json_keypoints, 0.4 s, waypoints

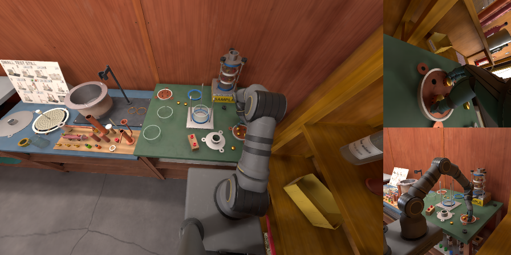R 421 -113 21, -11 11 -99, -75 -67 1, 68, tips 12 0 105, 18 80 106, 3 80 106. Base. Camera 10 163 667, 54 3 -84, 6 -100 0
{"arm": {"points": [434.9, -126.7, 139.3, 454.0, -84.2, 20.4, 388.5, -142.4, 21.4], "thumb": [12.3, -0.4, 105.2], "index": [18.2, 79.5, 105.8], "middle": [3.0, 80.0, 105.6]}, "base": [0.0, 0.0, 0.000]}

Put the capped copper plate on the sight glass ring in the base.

{"arm": {"points": [440.3, -120.5, 199.0, 447.2, -81.3, 80.1, 401.8, -138.1, 81.0], "thumb": [12.8, 16.6, 105.7], "index": [17.1, 68.3, 106.7], "middle": [3.3, 73.8, 105.5]}, "base": [0.1, 0.0, 0.000]}
